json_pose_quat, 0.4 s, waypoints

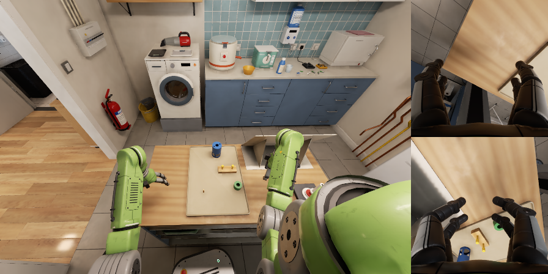R 381 -435 979, -2 -1 -100, -78 63 1, 48, tips 19 -32 146, 18 32 147, -18 32 146, -18 -32 146. L 455 150 979, 0 0 -100, 31 -95 0, 126, tips 18 74 147, 18 -74 147, -18 -74 147, -18 74 147. Base. Camera 109 -22 1650, 66 -18 -73, -26 -97 0
{"right": {"position": [0.381, -0.435, 0.979], "rotation": [0.010, 0.431, -0.902, 0.002], "gripper": 0.048, "thumb": [0.019, -0.032, 0.146], "index": [0.018, 0.032, 0.147], "middle": [-0.018, 0.032, 0.146], "ring": [-0.018, -0.032, 0.146]}, "left": {"position": [0.455, 0.150, 0.979], "rotation": [0.002, -0.987, -0.158, -0.002], "gripper": 0.126, "thumb": [0.018, 0.074, 0.147], "index": [0.018, -0.074, 0.147], "middle": [-0.018, -0.074, 0.147], "ring": [-0.018, 0.074, 0.147]}, "base": [0.000, 0.000, 0.000]}

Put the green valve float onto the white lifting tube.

{"right": {"position": [0.402, -0.289, 0.925], "rotation": [0.002, 0.431, -0.902, 0.001]}, "left": {"position": [0.455, 0.151, 0.979], "rotation": [0.002, -0.987, -0.158, -0.001]}}
